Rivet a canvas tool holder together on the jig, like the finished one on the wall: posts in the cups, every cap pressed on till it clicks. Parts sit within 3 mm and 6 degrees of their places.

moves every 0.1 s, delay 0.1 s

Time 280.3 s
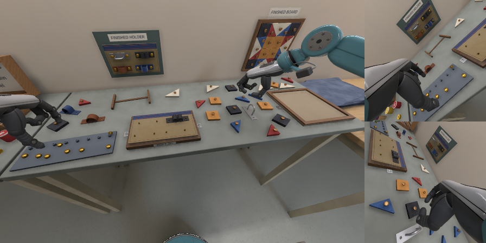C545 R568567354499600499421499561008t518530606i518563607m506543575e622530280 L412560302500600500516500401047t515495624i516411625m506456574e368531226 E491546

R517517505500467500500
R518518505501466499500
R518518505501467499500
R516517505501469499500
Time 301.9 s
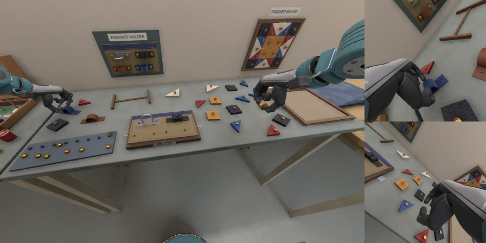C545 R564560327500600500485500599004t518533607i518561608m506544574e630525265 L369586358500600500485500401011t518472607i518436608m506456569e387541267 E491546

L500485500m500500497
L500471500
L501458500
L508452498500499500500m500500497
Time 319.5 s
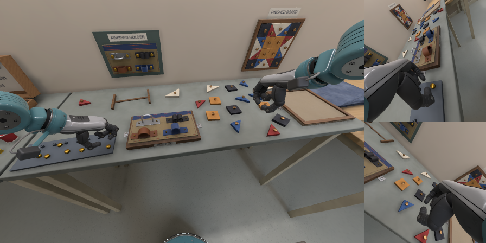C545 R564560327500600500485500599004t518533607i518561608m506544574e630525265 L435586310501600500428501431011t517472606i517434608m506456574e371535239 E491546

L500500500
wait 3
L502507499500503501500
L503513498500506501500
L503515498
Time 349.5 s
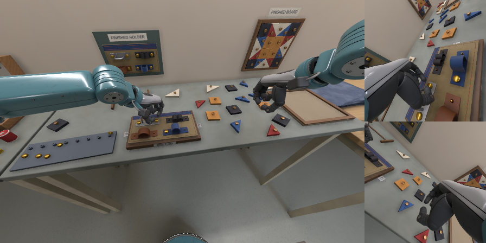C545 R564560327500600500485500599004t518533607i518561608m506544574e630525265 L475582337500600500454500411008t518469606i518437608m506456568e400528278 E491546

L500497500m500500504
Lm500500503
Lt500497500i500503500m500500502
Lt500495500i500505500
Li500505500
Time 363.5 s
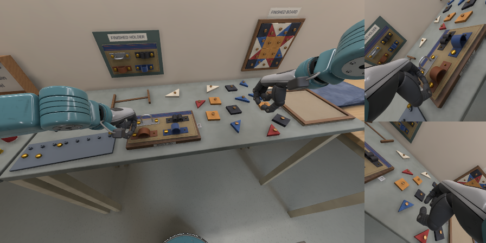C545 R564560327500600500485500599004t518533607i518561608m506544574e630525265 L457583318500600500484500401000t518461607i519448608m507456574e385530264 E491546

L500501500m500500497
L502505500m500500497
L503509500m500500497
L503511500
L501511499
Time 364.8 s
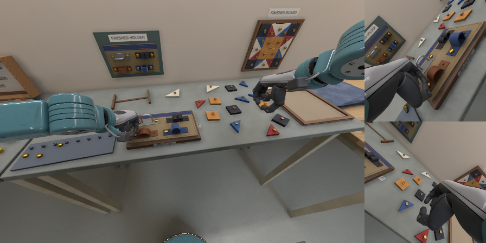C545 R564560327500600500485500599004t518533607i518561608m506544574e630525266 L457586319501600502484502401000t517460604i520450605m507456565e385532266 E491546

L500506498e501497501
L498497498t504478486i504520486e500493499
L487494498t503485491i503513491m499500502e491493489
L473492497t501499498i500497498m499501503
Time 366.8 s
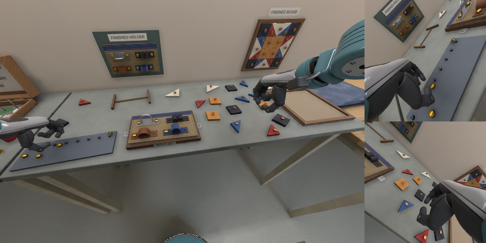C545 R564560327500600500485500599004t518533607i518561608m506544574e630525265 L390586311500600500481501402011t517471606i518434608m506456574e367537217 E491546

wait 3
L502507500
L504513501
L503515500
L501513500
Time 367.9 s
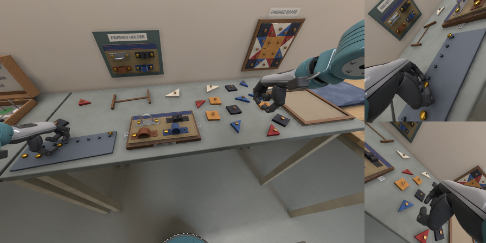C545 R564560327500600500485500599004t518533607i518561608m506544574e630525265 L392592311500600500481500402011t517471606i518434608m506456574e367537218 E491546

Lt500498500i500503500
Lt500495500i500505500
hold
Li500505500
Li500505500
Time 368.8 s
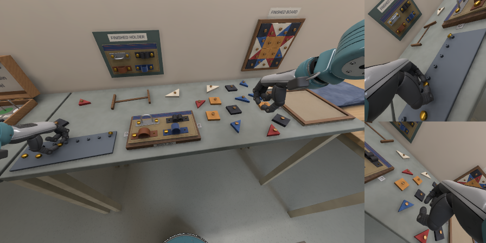C545 R564560327500600500485500599004t518533607i518561608m506544574e630525265 L392592311500600500481500402004t517468606i518441608m506456574e367537218 E491546

Lt501496498m500500497
Lt500495499i500505498m500500497
Li501506498m500500497
Lm500500497
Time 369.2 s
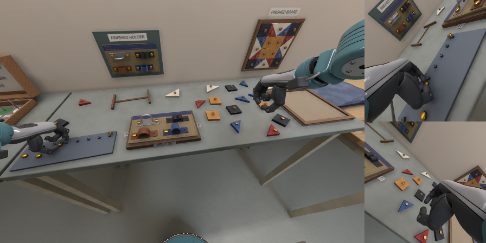C545 R564560327500600500485500599004t518533607i518561608m506544574e630525265 L392592311500600500481500402002t518466605i518441608m506456570e367537218 E491546

L500498500m500500497
L500489500
L504478501t500495498i501506497m500500497
L517470502
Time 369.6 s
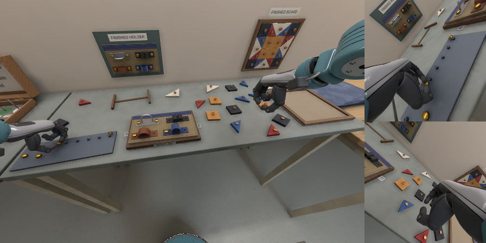C545 R564560327500600500485500599004t518533607i518561608m506544574e630525265 L392589311500600501481501402002t518466606i519442608m506456567e367537218 E491546

L532468504m500500497e500490515
L545479506
L553491506500501500500
L557499506m500499499
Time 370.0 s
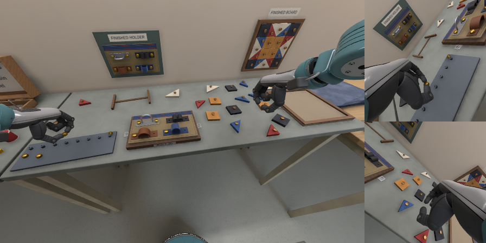C545 R564560327500600500485500599004t518533607i518561608m506544574e630525265 L406578313500600500481500402002t518466606i519442608m506456564e367534223 E491546

L557500507
L557500507e512489542
L557500507
L557500507
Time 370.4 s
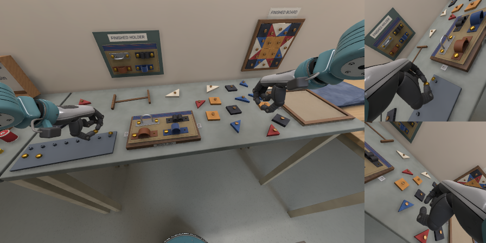C545 R564560327500600500485500599004t518533607i518561608m506544574e630525265 L431578316500600500480500402003t518466606i519442608m506455563e371531240 E491546

L557501507500501500500
L556500507e530492547
L556500507e534491545
L555500506e539494543
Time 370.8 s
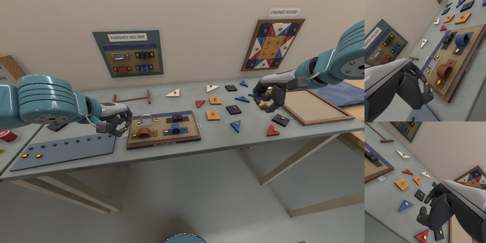C545 R564560327500600500485500599004t518533607i518561608m506544574e630525265 L455578319500600500479500402003t518466606i519442608m506455563e382527260 E491546

L552502506e540496538
L537509504
L519515502
L506511500
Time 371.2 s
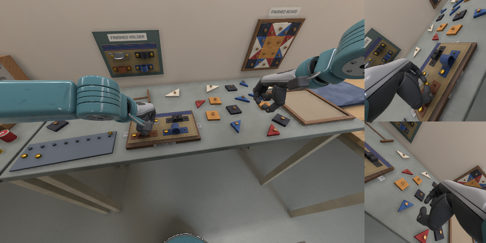C545 R564560327500600500485500599004t518533607i518561608m506544574e630525265 L473581321499600500479500402003t518466606i519442608m506455563e397526276 E491546

L501504501
hold
hold
hold
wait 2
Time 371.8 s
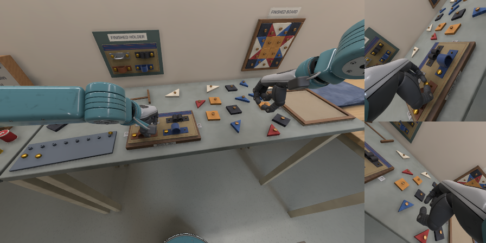C545 R564560327500600500485500599004t518533607i518561608m506544574e630525265 L474583321500600500479500402003t518466606i519442608m506455563e398527277 E491546

L501504499
L502508499
L502509499
L501507499t500497499i501505497
L500504500t500499500i500502499
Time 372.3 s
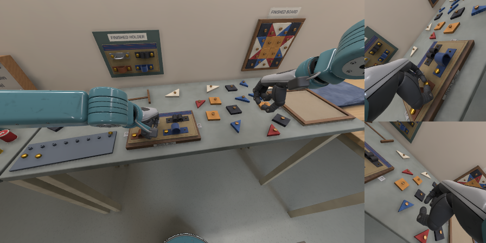C545 R564560327500600500485500599004t518533607i518561608m506544574e630525265 L475585321500600500479500402003t518466606i519442608m506455563e399529277 E491546

Lt500501500i500499500
Lt500502500i500498500
L500501500t500502500i500498500
Lt500503500i500497500
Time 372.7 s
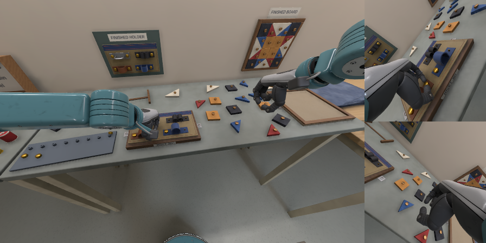C545 R564560327500600500485500599004t518533607i518561608m506544574e630525265 L475586321500600500479500402004t518467606i518440608m506455563e399530278 E491546

Lt500503501
Lt500502500i500497500m500500502
L500499500t500499500i499498500m500501506
L500495500t500499500
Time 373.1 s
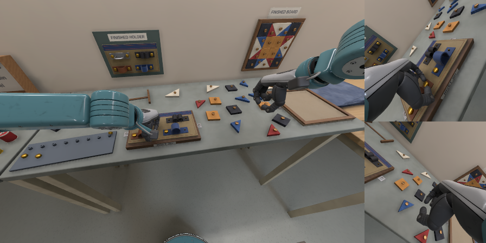C545 R564560327500600500485500599004t518533607i518561608m506544574e630525265 L475586321500600500479500402009t518471607i518437608m506455563e399530278 E491546

L500491501m500500506
L498491501i500500499m500500506
L496493501
L496496500
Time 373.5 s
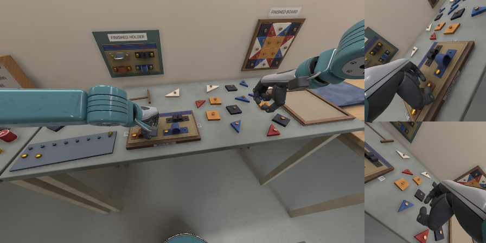C545 R564560327500600500485500599004t518533607i518561608m506544574e630525265 L475583321500600500479500402008t518470607i518436608m506456571e398528277 E491546

Lm500500502
Lm500500501
Lt500497500i500502500
Lt500495500i501505500
hold
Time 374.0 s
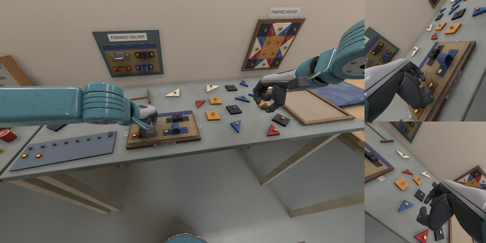C545 R564560327500600500485500599004t518533607i518561608m506544574e630525265 L474582321500600500479500402008t518469607i518436607m506457574e398528276 E491546

Li501505500
Li500505500
Lt500499500i500505500
Lt499498500i500505500
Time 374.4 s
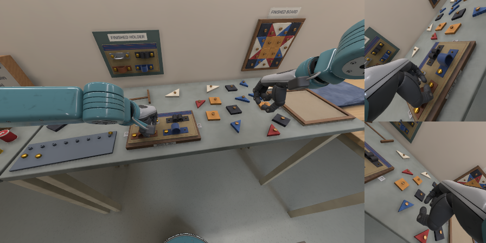C545 R564560327500600500485500599004t518533607i518561608m506544574e630525265 L474582321500600500479500402000t518465607i519442608m506457574e398528276 E491546

Lt500498500i501505500
Lt500497500
Lt500497500
Lt500496500i500501500
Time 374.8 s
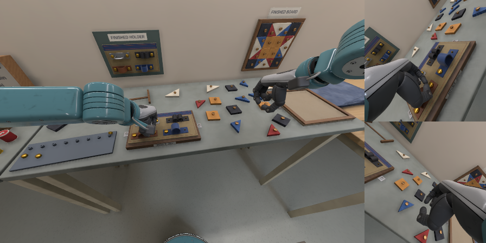C545 R564560327500600500485500599004t518533607i518561608m506544574e630525265 L474582321500600500479500402000t518463607i519448608m506457574e398528277 E491546

Lt500495500
Lt500499499i500502499
Lt500498498i500503498m500500498
Lm500500497
L500501500m500500497
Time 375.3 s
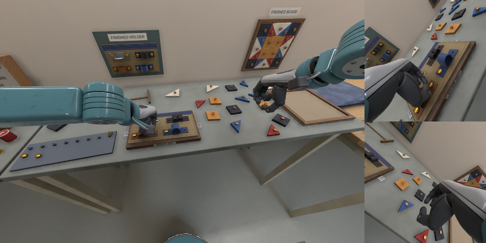C545 R564560327500600500485500599004t518533607i518561608m506544574e630525265 L474582321500600500479500402000t517460607i519449608m506456573e398528277 E491546

L502505500m500500497
L504509500m500500497
L503511500
L501511499
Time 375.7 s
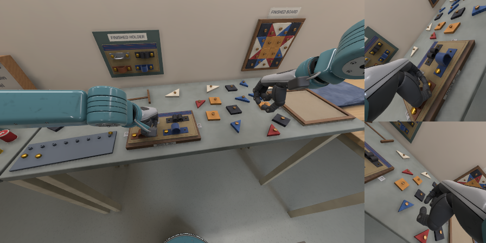C545 R564560327500600500485500599004t518533607i518561608m506544574e630525265 L475584321500600501479501402000t517460606i519449607m507456569e398529277 E491546

L500515499t502489495i502510495
L499517499t504481489i504516489m500500499e501505501
L499517499t505476484i505520485m500500497
hold
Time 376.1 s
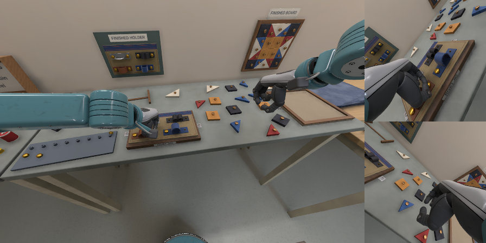C545 R564560328500600500485500599004t518533607i518561608m506544574e630525266 L475586322501600502479502402000t517460604i520450606m507456568e398530278 E491546

Lm500500497
Lm500500497
L499515499m500499498
L499506499m500499498
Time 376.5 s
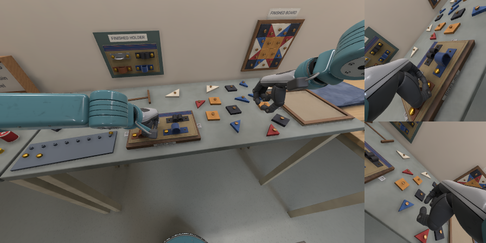C545 R564560328500600500485500599004t518533607i518561608m506544574e630525266 L475586322501600502479502402000t517460604i520450605m507456564e398530278 E491546

L499496499t504477486
L497486499t503485491i503513491m500500502
L492478498t501500498i500497498m500503504
L476484494t500511500i498486500m500501509
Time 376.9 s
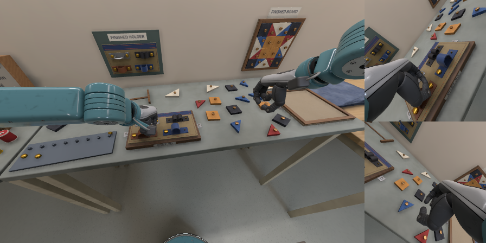C545 R564560327500600500485500599004t518533607i518561608m506544574e630525265 L474581321500600500479500402000t517459606i519450607m507456564e398528277 E491546

L459494491t500513501i498485501m500500508e465498469
L448500489e461501460
L445500488
L444500487m499500502
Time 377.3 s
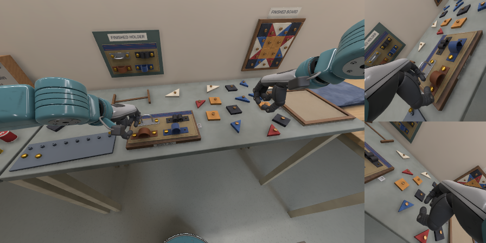C545 R564560327500600500485500599004t518533607i518561608m506544574e630525265 L456579317500600501479501402010t517471606i518435608m507456573e386526265 E491546

L444500487
L444500488499499500500
L444501488
L444501488
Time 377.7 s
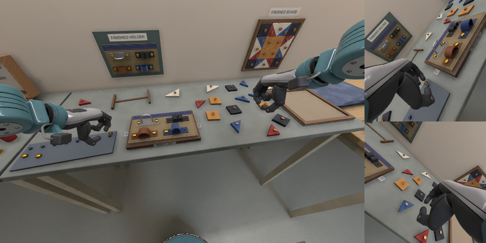C545 R564560327499600500485500599004t518533607i518561608m506544574e630525265 L432579312500600500480500402011t517472606i518434608m506457574e372530243 E491546

L444500488
L444500488
L444500488
L444500488
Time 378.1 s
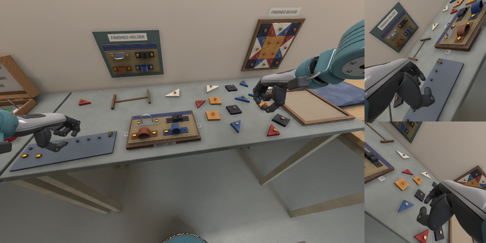C545 R564560327499600500485500599004t518533607i518561608m506544574e630525265 L409579306501600500480500402011t517472606i518434608m506457574e367535222 E491546

L445501488
L447504489500499501500
L452508490
L470515493
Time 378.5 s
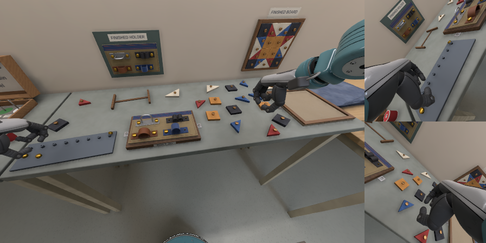C545 R564560327500600500485500599004t518533607i518561608m506544574e630525265 L386580301500600500481500402011t517472606i518434608m506457574e368537208 E491546

L489520497
L499515500
hold
hold
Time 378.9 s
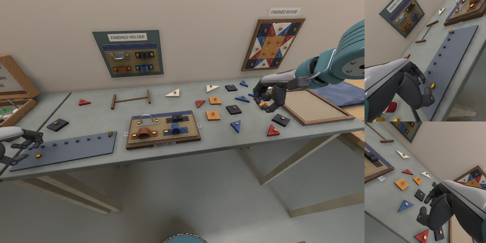C545 R564560327500600500485500599004t518533607i518561608m506544574e630525265 L380586300500600500481500402011t517472606i518434608m506457574e368537205 E491546

hold
L500500500
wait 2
L502506500
L504513501
L503515501
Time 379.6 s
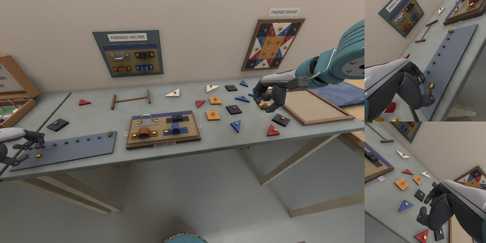C545 R564560327500600500485500599004t518533607i518561608m506544574e630525265 L381587300500600500481500402011t517472606i518434608m506457574e368537205 E491546

L501513500
L500508500
L500503500
hold
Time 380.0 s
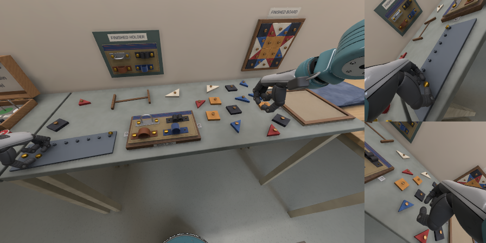C545 R564560327500600500485500599004t518533607i518561608m506544574e630525265 L381592300500600500481500402011t517472606i518434608m506457574e368538206 E491546

Lt500497500i500503500
Lt500495500i500505500
Lt501495500
Li501505500
Li500505500
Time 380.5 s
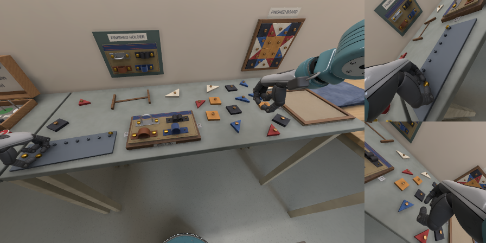C545 R564560327500600500485500599004t518533607i518561608m506544574e630525265 L381592300500600500481500402006t517468607i518438608m506457574e368538206 E491546

Lt500499500i501505500
Lt500502499i500501499
Lt500499498i500502498m500500498
Lt500497497i500503497m500500497
